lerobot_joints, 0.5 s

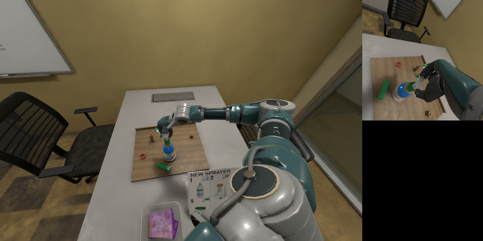R joints 44 72 -64 112 54 -44 32, 503 -260 301, -1 4 -100, 96 27 0, 38, tips 15 20 124, 20 73 126, 4 73 125, -13 73 121, -28 76 109. Torso joints 901. Base. Head -39 47. Camera 114 -56 872, 53 -43 -73, -63 -78 0
{"j1.pos": 44.5, "j2.pos": 72.1, "j3.pos": -64.5, "j4.pos": 111.5, "j5.pos": 53.6, "j6.pos": -44.1, "j7.pos": 32.4, "grip.pos": 40, "thumb_x.pos": 15.2, "thumb_y.pos": 20.0, "thumb_z.pos": 124.1, "index_x.pos": 20.4, "index_y.pos": 73.5, "index_z.pos": 125.6, "middle_x.pos": 3.8, "middle_y.pos": 73.4, "middle_z.pos": 125.3, "ring_x.pos": -12.7, "ring_y.pos": 73.3, "ring_z.pos": 121.1, "little_x.pos": -28.1, "little_y.pos": 75.9, "little_z.pos": 109.3, "t1.pos": 900.7, "forward.pos": 0.0, "left.pos": 0.0, "turn_left.pos": 0.0, "pan.pos": -39.1, "tilt.pos": 46.9}

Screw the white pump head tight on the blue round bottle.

{"j1.pos": 50.4, "j2.pos": 69.0, "j3.pos": -66.0, "j4.pos": 95.6, "j5.pos": 102.4, "j6.pos": -49.0, "j7.pos": -43.6, "grip.pos": 40, "thumb_x.pos": 15.3, "thumb_y.pos": 20.0, "thumb_z.pos": 124.1, "index_x.pos": 20.4, "index_y.pos": 74.1, "index_z.pos": 125.6, "middle_x.pos": 3.8, "middle_y.pos": 73.4, "middle_z.pos": 125.3, "ring_x.pos": -12.7, "ring_y.pos": 73.3, "ring_z.pos": 121.1, "little_x.pos": -28.0, "little_y.pos": 75.9, "little_z.pos": 109.3, "t1.pos": 900.2, "forward.pos": 0.1, "left.pos": 0.0, "turn_left.pos": 0.0, "pan.pos": -39.0, "tilt.pos": 46.9}
